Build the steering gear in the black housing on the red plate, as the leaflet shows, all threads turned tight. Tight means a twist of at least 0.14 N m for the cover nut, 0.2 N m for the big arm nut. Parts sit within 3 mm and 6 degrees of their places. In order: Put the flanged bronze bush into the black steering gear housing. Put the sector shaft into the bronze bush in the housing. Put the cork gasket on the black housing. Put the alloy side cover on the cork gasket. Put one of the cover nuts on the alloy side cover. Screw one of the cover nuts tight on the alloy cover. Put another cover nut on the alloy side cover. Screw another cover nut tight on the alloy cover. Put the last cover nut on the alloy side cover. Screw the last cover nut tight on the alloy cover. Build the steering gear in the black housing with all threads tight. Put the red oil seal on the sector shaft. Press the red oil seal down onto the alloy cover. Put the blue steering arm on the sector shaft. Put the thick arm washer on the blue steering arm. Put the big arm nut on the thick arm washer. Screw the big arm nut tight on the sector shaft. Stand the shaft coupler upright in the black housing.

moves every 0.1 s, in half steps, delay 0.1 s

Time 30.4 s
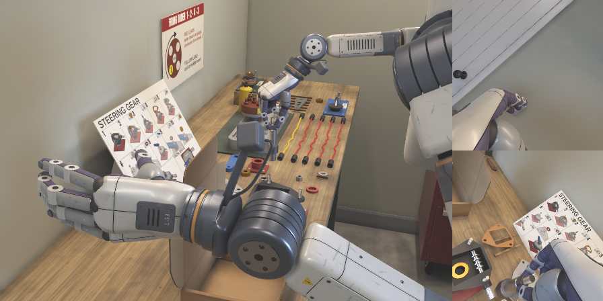C522 R533619582500600500405500468002t515535624i516558625m507545562r490542556l478542551e635560580 L462563395443497582582509557096t515512623i521394624m504394625r487393622l472396602e582604357

R503496465500458500500
R501496464500458500500
R501498464500460500500
R503500465498460499500
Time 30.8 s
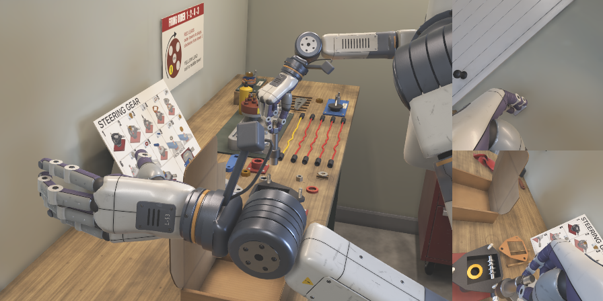C522 R534619575500600500418500442002t515535624i516558625m507545562r490542556l478542551e632563580 L462563395443497582582509557096t515512623i521394624m504394625r487393622l472396602e582604357

R503502465498460499500
R503502465500458500500
R501504464500458500500
R501506464500458500500
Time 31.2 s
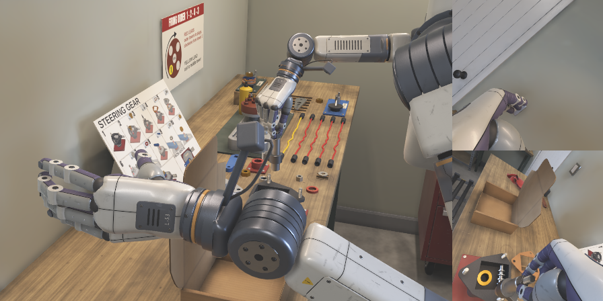C522 R535620568500600500439500421002t515535624i516558625m507545562r490542556l478542551e627565579 L462563395443497582582509557096t515512623i521394624m504394625r487393622l472396602e582604357

R503512462500462500500
R503518462500464500500e472510497
R505526466498468499500e475510497
R503532472498474499500
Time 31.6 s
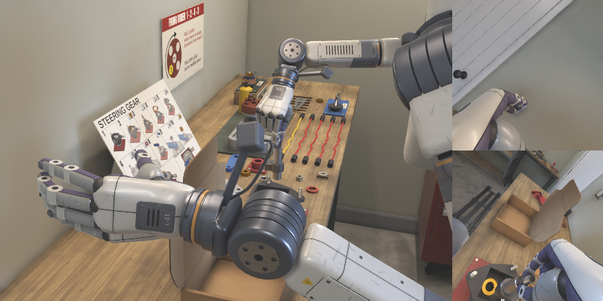C522 R535624561500600500461500408002t515535624i516558625m507545562r490542556l478542551e621568578 L462563395443497582582509557096t515512623i521394624m504394625r487393622l472396602e582604357

R502534480500482500500
R501534486500490500500
R500532493500496500500
R502530497
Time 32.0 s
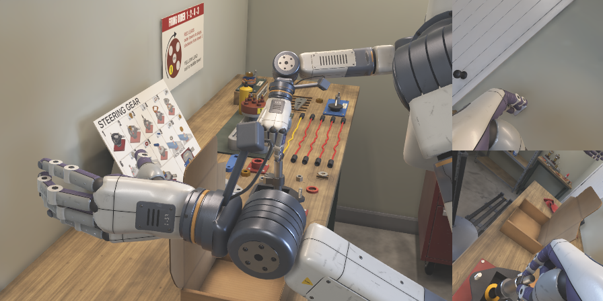C522 R535632558501600500469500405002t515535624i516558625m507545562r490542556l478542551e619571577 L462563395443497582582509557096t515512623i521394624m504394625r487393622l472396602e582604357

R501524498
R500520500
R500516500
R501510498
